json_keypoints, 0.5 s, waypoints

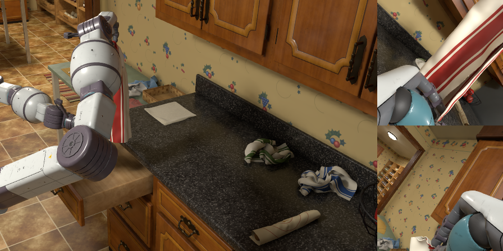R 692 -17 1454, 46 45 -76, 54 54 65, 0, tips 19 43 153, 30 60 154, 7 61 154. L 640 -62 1087, 0 -99 -15, -100 0 0, 18, tips 21 -39 153, 29 -77 154, 6 -77 154. Base. Camera -58 -1414 1957, 56 68 -47, 79 -61 6
{"right": {"points": [636.9, -71.1, 1545.8, 686.6, -22.1, 1447.7, 697.4, -11.3, 1460.6], "thumb": [19.4, 43.0, 152.8], "index": [29.9, 60.3, 154.2], "middle": [6.6, 61.2, 154.1]}, "left": {"points": [640.0, 57.0, 1104.9, 620.8, -61.7, 1087.4, 658.6, -61.7, 1087.4], "thumb": [20.9, -39.1, 153.1], "index": [29.5, -77.3, 154.4], "middle": [5.7, -77.2, 154.4]}, "base": [0.0, 0.0, 0.000]}

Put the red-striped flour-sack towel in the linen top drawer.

{"right": {"points": [637.2, -70.4, 1545.2, 686.7, -21.5, 1446.9, 697.9, -10.4, 1460.2], "thumb": [25.6, 74.9, 139.9], "index": [27.7, 39.2, 143.8], "middle": [6.5, 52.0, 148.6]}, "left": {"points": [642.6, 47.3, 1105.3, 623.6, -71.3, 1087.4, 661.2, -71.4, 1087.4], "thumb": [21.4, -39.7, 152.5], "index": [29.9, -76.9, 153.9], "middle": [5.5, -77.2, 154.8]}, "base": [0.2, -0.2, 0.000]}
